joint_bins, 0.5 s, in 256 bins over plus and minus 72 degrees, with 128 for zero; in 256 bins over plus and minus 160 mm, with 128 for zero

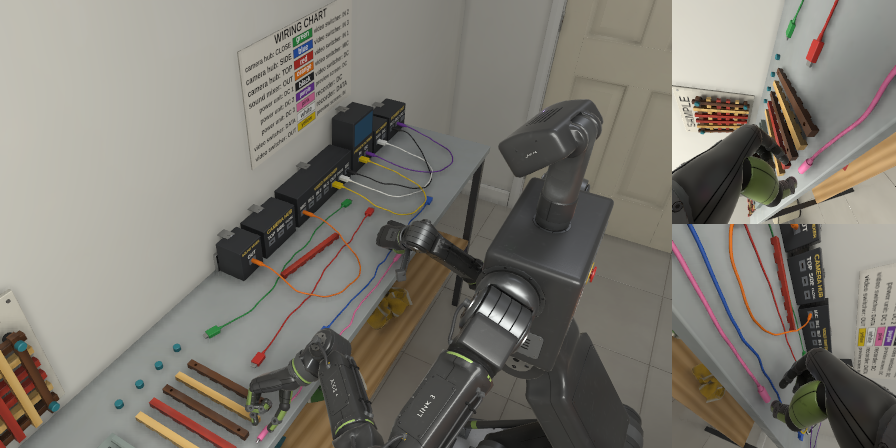R joints 9 1 -30 122 -42 -102 -4, 414 -185 884, 2 -61 -79, 100 4 0, 9, tips 15 29 124, 16 64 126, 6 43 74, -10 40 66, -21 39 60. L joints 19 70 -39 124 13 -89 43, 402 437 884, -8 60 -80, -99 -14 0, 10, tips 15 -29 124, 15 -65 126, 6 -44 74, -10 -41 66, -21 -39 60. Torso joints 430. Base. Camera -73 905 1911, 42 -66 -62, -85 -52 -1

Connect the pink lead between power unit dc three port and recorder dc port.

128 128 128 128 128 128 128 25 128 128 128 128 128 128 128 128 128 128 128 128 128 128 128 128 127 128 128 127 127 128 24 128 128 128 128 128 128 128 128 128 128 128 128 128 128 128 128 128 128 128
